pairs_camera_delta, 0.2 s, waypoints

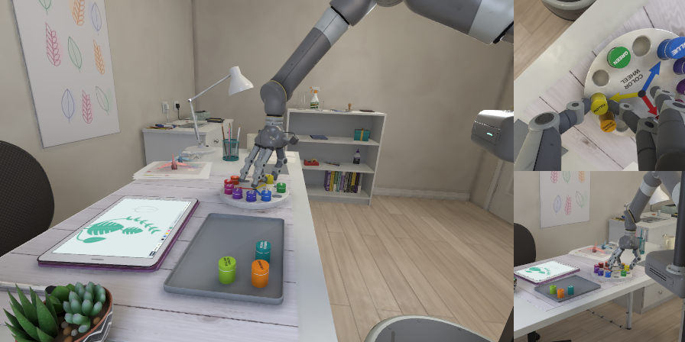R 44 15 880, -7 96 26, -74 13 -66, 24, tips 0 -25 175, 30 95 176, 0 22 178, -30 100 175. Base. Camera 323, 3 -95 -30

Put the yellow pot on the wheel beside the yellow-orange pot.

position x=+0 y=+0 z=+0 rotation rx=+0.0 ry=+0.0 rz=+0.1 grip=-15 thumb thumb_x=+0 thumb_y=+12 thumb_z=-4 index index_x=+0 index_y=+0 index_z=+0 middle middle_x=+0 middle_y=-20 middle_z=-8 ring ring_x=+0 ring_y=+0 ring_z=+0 | base forward=+0 left=+0 turn_left=+0.0
